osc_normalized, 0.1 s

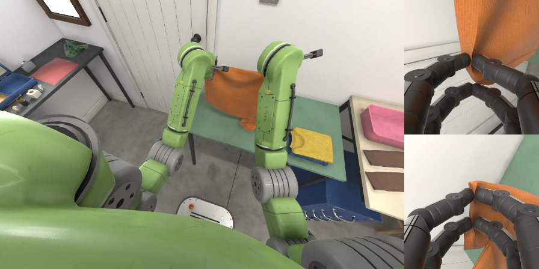R 659 -120 1224, 84 -26 -48, -55 -45 -71, 0, tips 18 -4 148, 18 11 147, -18 8 147, -18 -5 147. L 654 162 1141, 78 0 -63, -63 0 -78, 0, tips 18 7 147, 18 -8 148, -18 -3 146, -18 6 146. Base. Camera 96 20 1568, 46 15 -87, 30 -95 0

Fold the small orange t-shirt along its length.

[-0.068, 0.002, 0.065, 0.002, -0.028, 0.000, 1.00, 0.000, 0.000, 0.000, 0.000, 0.000, 0.000, 0.000, 0.000, 0.000, 0.000, 0.000, 0.000, -0.064, -0.001, 0.065, -0.001, -0.021, 0.000, 1.00, 0.000, 0.000, 0.000, 0.000, 0.000, 0.000, 0.000, 0.000, 0.000, 0.000, 0.000, 0.000, 0.000, 0.000, 0.000]
